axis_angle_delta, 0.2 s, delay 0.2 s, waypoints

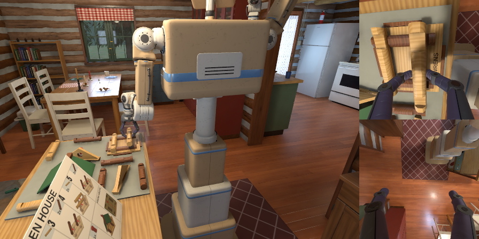R 284 -378 545, 0 0 -100, 0 100 0, 126, tips 0 -74 146, 0 74 147. L 232 395 72, -1 10 -100, 0 -100 -10, 24, tips 0 21 145, 0 -20 146. Base. Camera -867 344 635, 89 -21 -40, -24 -97 -1

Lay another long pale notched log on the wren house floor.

right position: 0.0 0.0 0.0; rotation: -0.41 -0.91 -0.08 0.1; index: 0.0 0.0 0.0
left position: 0.4 -0.7 -0.5; rotation: -0.96 -0.26 -0.12 0.4; gripper: 0.9; thumb: 0.0 -2.2 -1.0; index: 0.0 3.1 -1.5
base: 0.0 -0.1 0.0
